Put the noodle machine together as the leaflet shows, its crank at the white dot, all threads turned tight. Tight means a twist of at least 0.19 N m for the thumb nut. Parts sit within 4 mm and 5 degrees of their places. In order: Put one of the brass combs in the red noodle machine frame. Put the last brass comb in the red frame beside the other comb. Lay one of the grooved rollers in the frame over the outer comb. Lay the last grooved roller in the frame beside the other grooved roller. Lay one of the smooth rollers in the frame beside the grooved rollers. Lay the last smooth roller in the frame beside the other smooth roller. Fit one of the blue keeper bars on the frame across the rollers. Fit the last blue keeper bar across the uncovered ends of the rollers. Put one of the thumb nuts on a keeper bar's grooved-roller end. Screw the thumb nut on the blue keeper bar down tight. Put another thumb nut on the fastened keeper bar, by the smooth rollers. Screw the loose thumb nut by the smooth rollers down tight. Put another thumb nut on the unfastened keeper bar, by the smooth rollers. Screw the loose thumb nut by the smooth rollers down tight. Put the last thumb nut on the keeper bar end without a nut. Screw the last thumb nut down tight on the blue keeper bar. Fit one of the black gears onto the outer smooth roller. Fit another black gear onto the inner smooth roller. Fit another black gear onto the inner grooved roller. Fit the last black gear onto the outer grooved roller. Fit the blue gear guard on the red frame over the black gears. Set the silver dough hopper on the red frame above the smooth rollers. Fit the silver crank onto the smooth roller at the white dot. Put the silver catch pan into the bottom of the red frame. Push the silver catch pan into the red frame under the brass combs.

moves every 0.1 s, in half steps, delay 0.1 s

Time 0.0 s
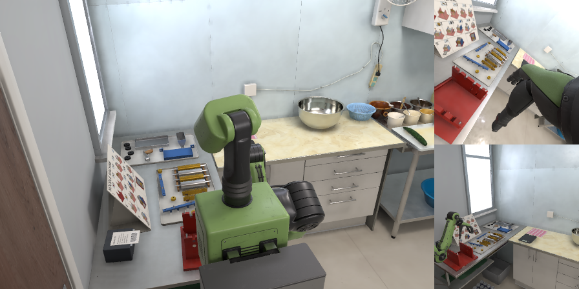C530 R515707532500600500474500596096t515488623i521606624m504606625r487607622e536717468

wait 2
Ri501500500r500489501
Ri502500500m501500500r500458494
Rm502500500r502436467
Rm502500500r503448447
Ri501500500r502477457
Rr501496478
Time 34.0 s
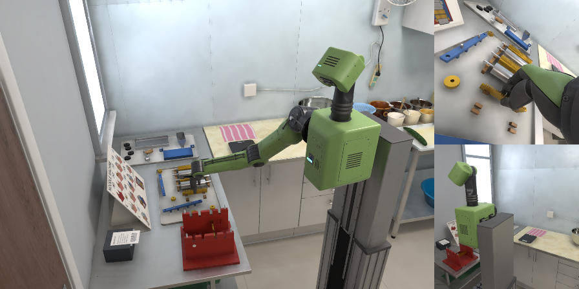C530 R461778620500600499479501598002t515537625i524553626m506554625r490540566e538709589

Rt501511496i499496498m499494498r500500497
Ri499495498
Rr500500497
Rm500494497r500500497
hold
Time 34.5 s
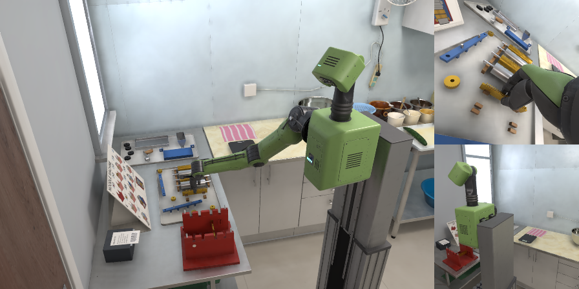C530 R461778620500600499479501598000t515538624i524553625m506553625r490540562e538709589

Rr500500497
hold
hold
Rr500501498
R500498497
hold
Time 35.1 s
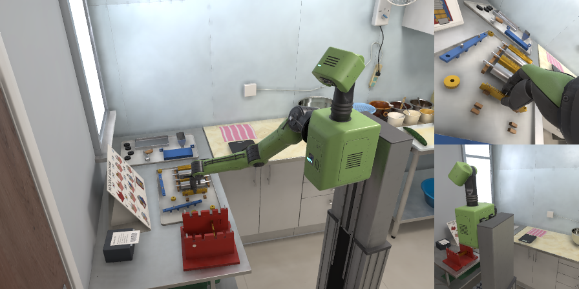C530 R461778620500600499479501598000t515538624i524553625m506553625r490541558e538709589

Rt501510497r500501499
hold
hold
R500482497503500500500r500501499
R499464496506500500500
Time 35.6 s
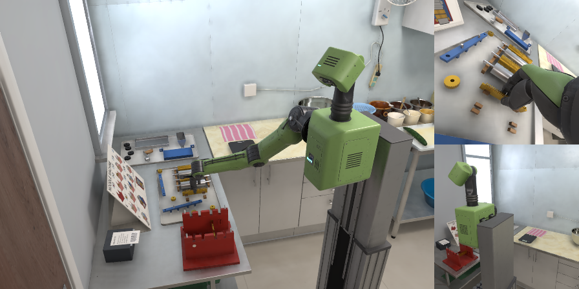C530 R461778620500600499479501598000t515539624i524553625m506553625r490542557e539709589

R496452484507494502500
R490448469504486504500
R481452439503472509500
R472462411498458510500
R470474394496452507500
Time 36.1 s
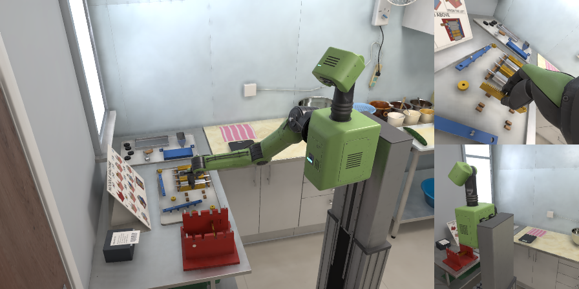C530 R458765610495600502464496593000t515538624i524553625m506553625r490543556e544710592

R470480389496452501500
R470490386495456494500
R470500386493462490500
R471512393493466484500
R476520404494470481500
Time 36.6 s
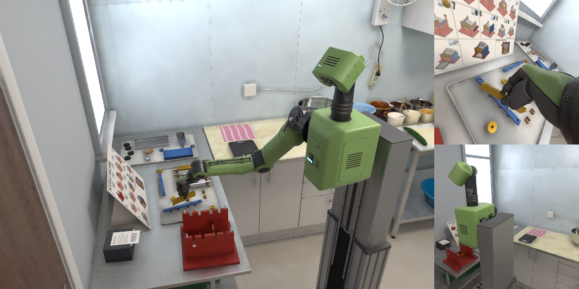C530 R450762580499600495430502571000t515538624i524553625m506553625r490543556e540715579

R484520424495476483500
R492516447496482487500
R497508473499490493500
R499502490
hold
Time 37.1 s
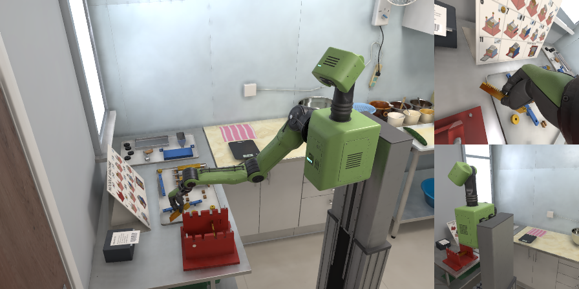C530 R448766566512599494420513558000t515538624i524553625m506553625r490543556e535716569

hold
B499500500
B493500501
B482500503
B468500506
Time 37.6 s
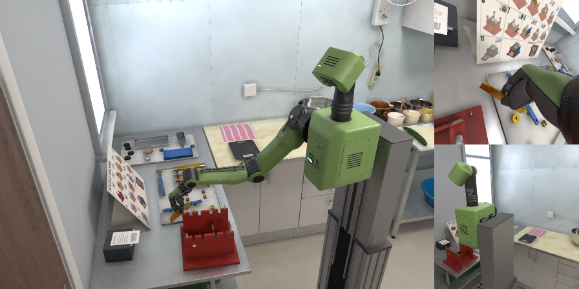C530 R450767566512599494420514558000t515538624i524553625m506553625r490543556e538716570

B456500508
B447500509
B441499510
B438499511
B437499510
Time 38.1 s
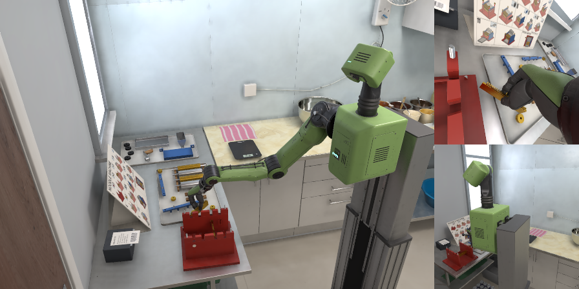C530 R476766570512599494418513555000t515538624i524553625m506553625r490543556e563716577

B441499509
B447500508
B456500506
B468500506
B481500504
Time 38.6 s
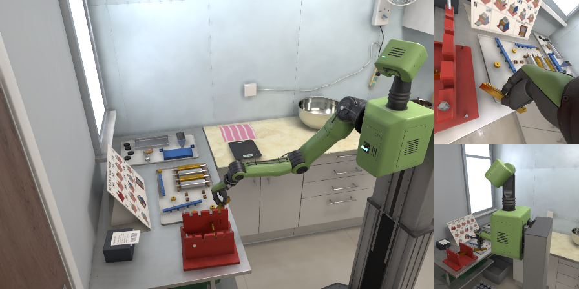C530 R500766576512599494416513553000t515538624i524553625m506553625r490543556e586716585

hold
hold
hold
hold
hold
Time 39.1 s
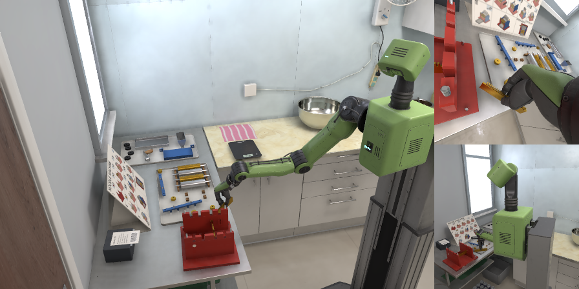C530 R500767576512599494416513553000t515538624i524553625m506553625r490543556e588716585

hold
hold
hold
R509492497506490492500
R519482496513478485500
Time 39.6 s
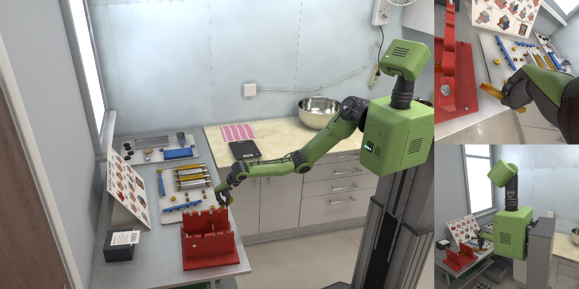C530 R501766576515599496415515551000t515538624i524553625m506553625r490543556e587716585

R527472491518464478500
R534462484519454471500
R535448473519446468500
R528436460517444471500
R515426442508448482500
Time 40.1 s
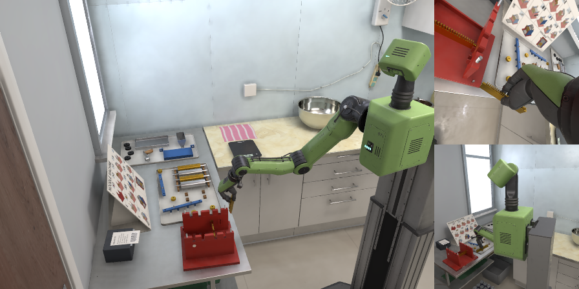C530 R510754572534591523406531515000t515538624i524553625m506553625r490543556e585715581

R498420428500458494500
R484422419493470507500
R473432416487480515500
R466450411481488521500
R464468405477492525500
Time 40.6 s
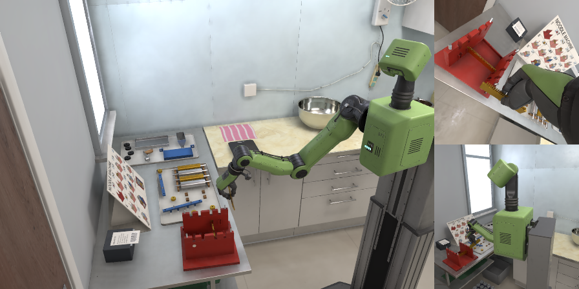C530 R505736551520595524404523487000t515538624i524553625m506553625r490543556e580713569

R465496404472496529500
R471518410471500527500
R481542436477500519500
R491554464485500511500
R498554486
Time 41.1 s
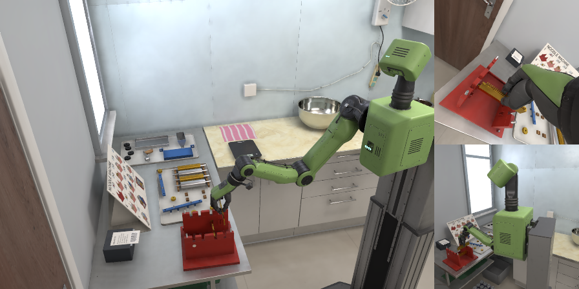C530 R497742531500600504402501483000t515538624i524553625m506553625r490543556e585717561

R500542497497500503500
R500524500499500501500
Rt502511496
hold
R501500499
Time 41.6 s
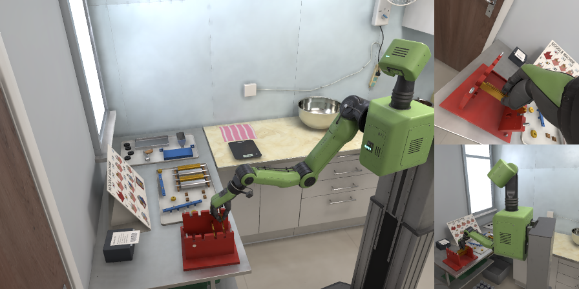C530 R497748530500600502401500483000t516539624i524554625m506553625r490543556e587718562

hold
R501508501
R501514501500500503500
R501518501
R500522500
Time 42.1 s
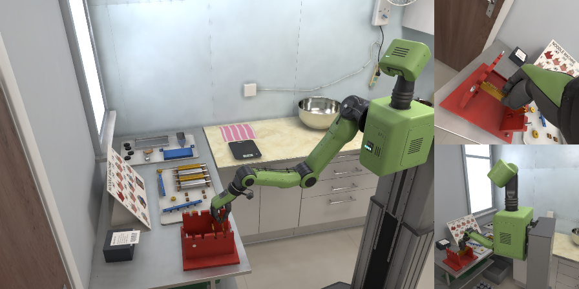C530 R497751530499600502402499483000t516539624i524554625m506553625r490543556e588718562

R500528500500500500500
R501532499
R500530500
R500524500500500500500
R500522500
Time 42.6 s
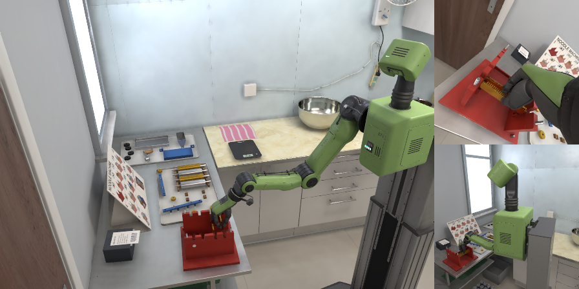C530 R497758530499600502402499482000t516539624i524554625m506553625r490543556e589719562

R501522499
R501520499500500500500
R500518500
R500512500
hold
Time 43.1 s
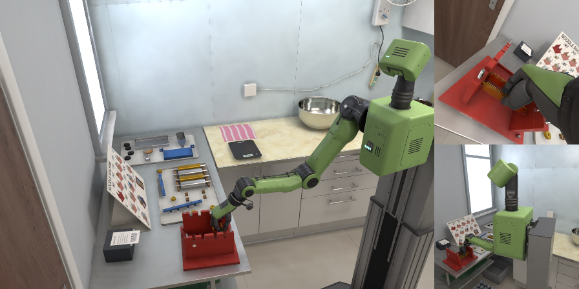C530 R497764530499600501402499482000t516539624i524554625m506553625r490543556e590719562

hold
hold
hold
R501500501
hold
Rt500510497
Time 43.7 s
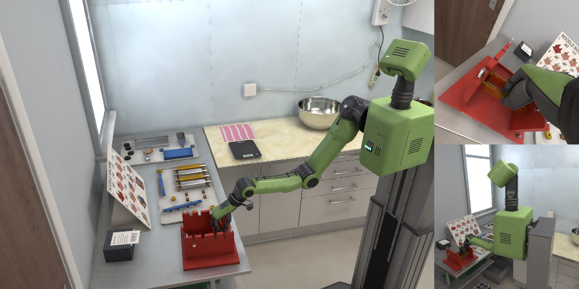C530 R497764530499600501402499482000t516539624i524554625m506553625r490543556e590720562

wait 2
R500502500t500505498i499497499m500497499
Rt501500500i500501500m500499500
Rt500499500i500502500m500502500
Rt500498500i500503500m500503500
Rt500497500i500504500m500504500
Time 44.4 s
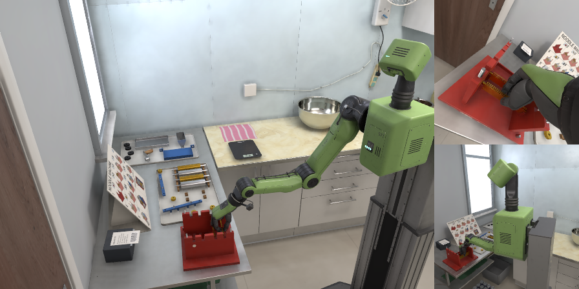C530 R497764530499600501402499482003t516537624i524555625m507555625r490543556e590719562

Rt500495500i500506500m500507500r500499502
Rr500499505
Rt500498500m500507500r500499505
Rr500499506
Rm500506501r500499505
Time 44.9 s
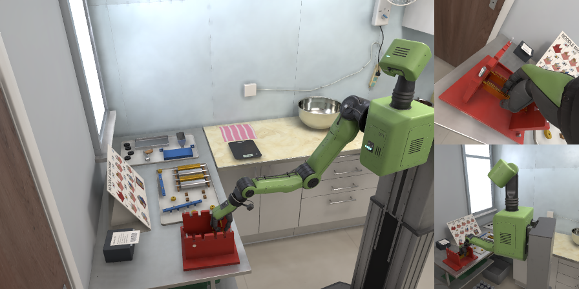C530 R498764530499600501402499482013t515532624i524561625m506558624r490541561e590720562

R497490500m500507502r500499504
R497474500
R497458500t500491500i500509500m499515502r500500501
R500450500500502500500t500486500i500513500m499517500r500500501
R505438514500506503500m500510500
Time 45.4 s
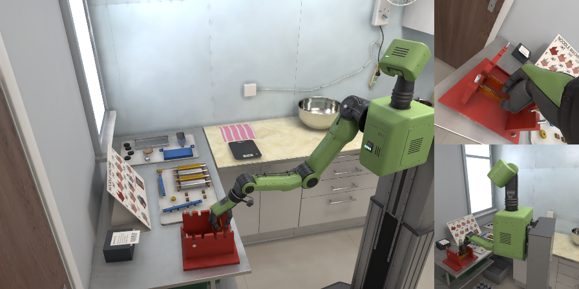C530 R497756531499600502401499483031t515526624i524569625m506574626r490540566e589719562

R512422536496514507500m501502499
R519420561495524510500i500502500m501497500
R525432586495530510500
R528452603497536508500
R527476614500538506500
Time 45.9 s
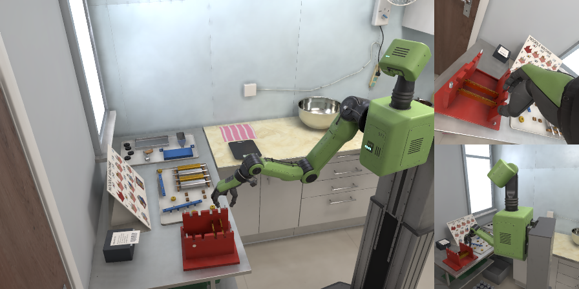C530 R502738549490600499401490506041t515518624i524575625m507575625r490540566e593720578

R523496618503538500500
R519512619506538497500
R519520619506538497500
R520526618509538497500
R521528617509536497500
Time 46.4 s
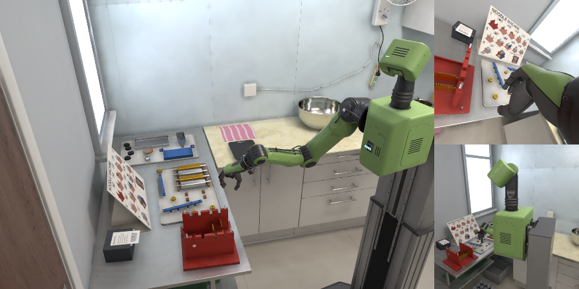C530 R508741580492599507409490540041t515518624i524575625m507575625r490540566e598715602

R524532617510536496500
R526532615510536499500
R527532614510534499500
R530530614511534500500
R533528614511534500500
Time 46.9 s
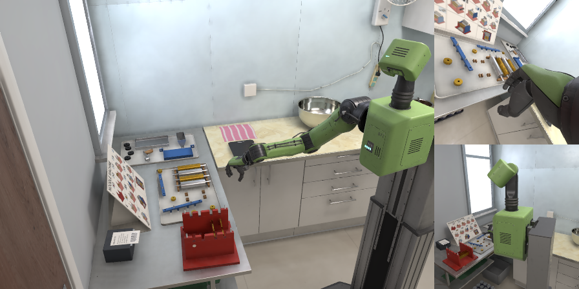C530 R515750612497598517426486566041t515518624i524575625m507575625r490540566e603707618

R534526613511534503500
R537526613511534503500
R539524612511532506500
R541520612512532508500
R546516611512530508500
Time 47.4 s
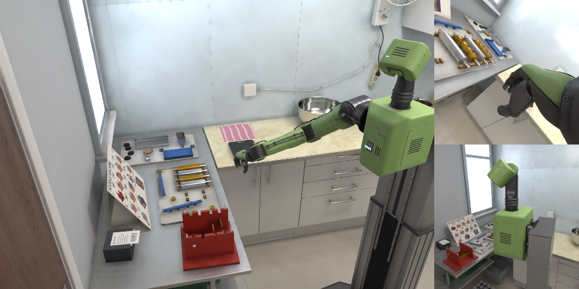C530 R525757643500596528451476584041t515518624i524575625m507575625r490540566e608699629

R547516609514530509500
R550512609512530510500
R553510609514528512500
R554506605512526513500
R556504601512524513500
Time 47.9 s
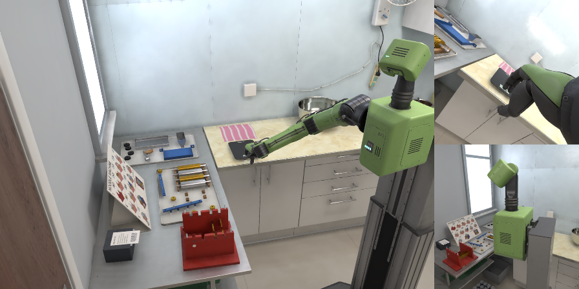C530 R539761672499592539478462590041t515518624i524575625m507575625r490540566e612692635

R551500587511520512500
R543498569510516510500
R528496545507510507500
hold
R504498502
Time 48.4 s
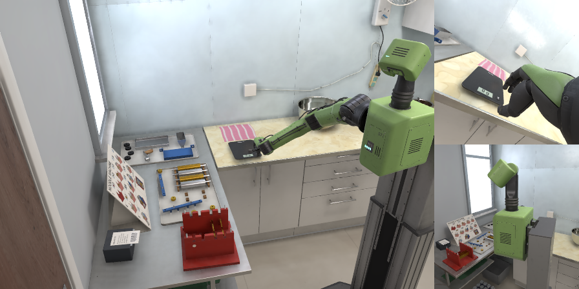C530 R548761689496589545492455589041t515518624i524575625m507575625r490540566e614689638

hold
hold
R500500500 B503500501
B510500502
B521500505
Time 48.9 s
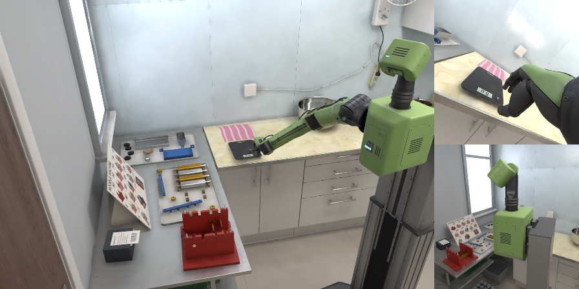C530 R546761688496589545492455589041t515518624i524575625m507575625r490540566e612689637

B533500507
B543500509
B552500511
R497500497 B558501514
B563501515
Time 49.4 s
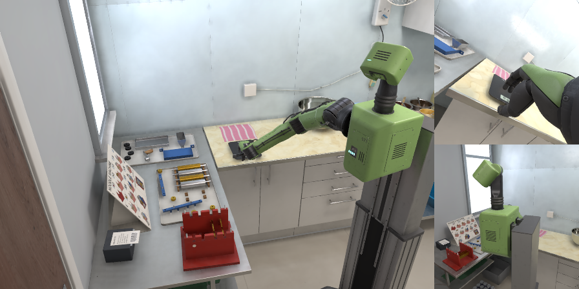C530 R518761673494589545488455588041t515518624i524575625m507575625r490540566e586689625

B566501514
B566501514
B564501515
B561501514
B556501513
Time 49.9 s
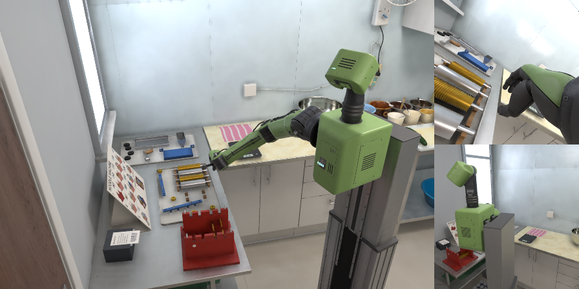C530 R478761650492589545483455587041t515518624i524575625m507575625r490540566e549689606

B548500511
B539500508
B529500507
B518500506
hold
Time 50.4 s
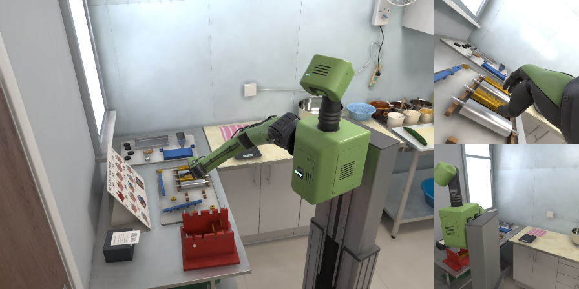C530 R457761636491589545481454587041t515518624i524575625m507575625r490540566e529689595

hold
B500500500
hold
B500500502
hold
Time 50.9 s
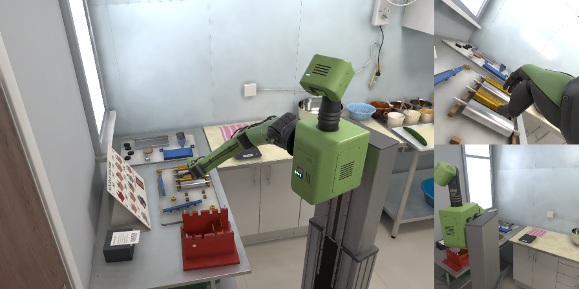C530 R457761636491589544481455587041t515518624i524575625m507575625r490540566e529689595

hold
hold
hold
B500500501
hold
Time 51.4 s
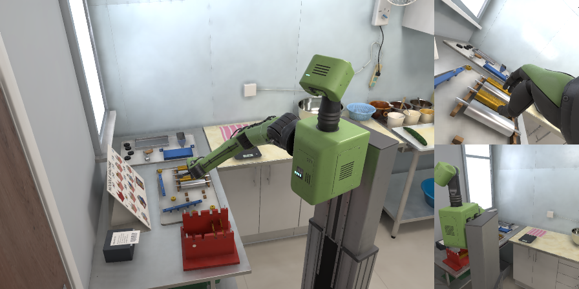C530 R456761636491589544480455587041t515518624i524575625m507575625r490540566e529689594

B500500501
hold
hold
R504512499497500500500
R507524499494500500500
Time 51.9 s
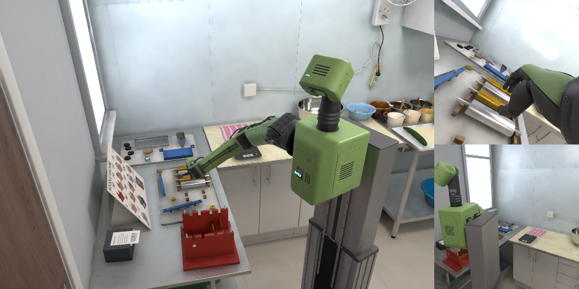C530 R456762635490589544480455587041t515518624i524575625m507575625r490540566e529689594

R508528500494500500500
R507524502494500500500
hold
R500504500
hold
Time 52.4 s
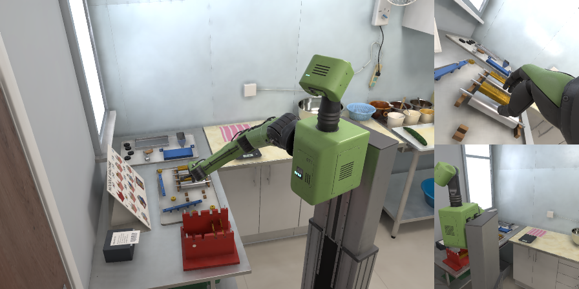C530 R458767635491591540480459589041t515518624i524575625m507575625r490540566e529692593

hold
R501518499496500498500
R501536499490502498500
R499542499489502497500
R497536500490500498500
R500532500490500498500
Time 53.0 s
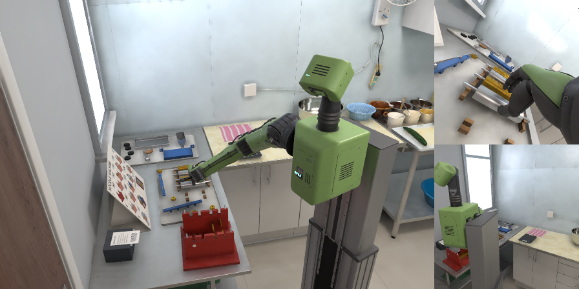C530 R458774635493594534480465592041t515518624i524575625m507575625r490540566e528697588

R501528501493500498500
R500518500
hold
R501502499500500500500
Rt500503500i500496500m500496500
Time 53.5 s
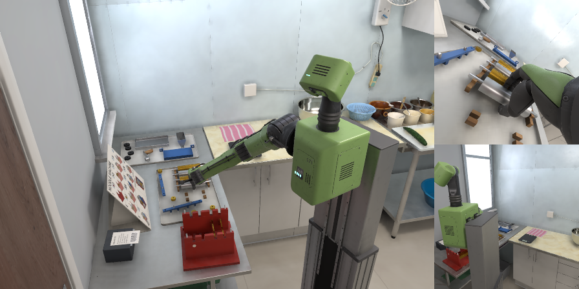C530 R458779635494595530480469593040t515520624i524575625m507575625r490540566e526699585

Rt500504500i500495500m500495500
Ri500495500m500495500
Ri499500500m500499500
Rt501503501i500501500
Rt501504501
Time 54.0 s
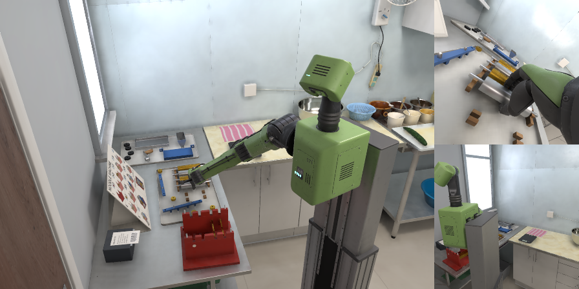C530 R458779635494595530480470593035t514522624i524572626m507572626r490540566e526699585

Rt501504500
Rt501506500
Rt501507500
Rt501502499i500499499m500498499
Rt502511497i499493499m500493498r500500499
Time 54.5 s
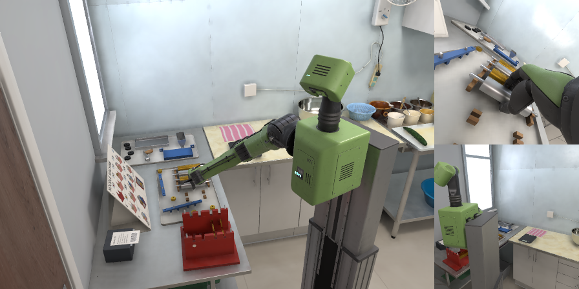C530 R458779634494595530480470593033t514525625i524574626m507573626r490540566e526699585

Rt503521493i499488498m499487496r500500497
Rt503528490i498485497m499485495
Rr500500497
Rm499486495r500500497
hold
Rr500500497
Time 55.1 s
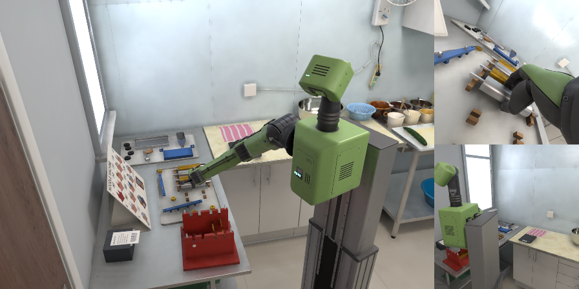C530 R458779635494595530480470593029t515527624i523571625m506571625r490540561e527699586

R501494501
R500486500503500500500t503527490m500486495r500501497
R499476499506500503500
R500470492507500502500
R505474482506500500500t503528490r500501498
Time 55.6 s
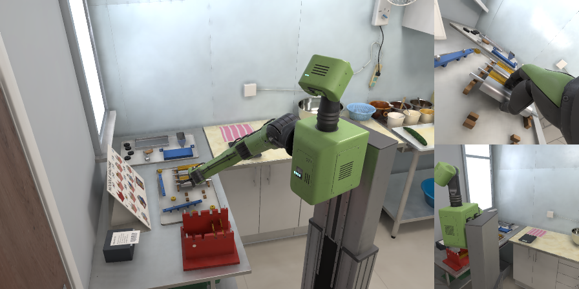C530 R458776635493594533480466592029t515527624i523571625m506571625r490541558e528697588

R505480470
R505492468
R505508473497500500500
R503518483494500500500
R500520492493500498500
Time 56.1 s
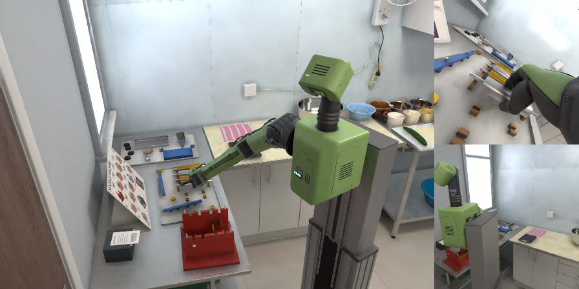C530 R459776629493594532480467592029t515527624i523571625m506571625r490542556e530697589

R502518496
R502510496496500498500
R500502497
hold
hold
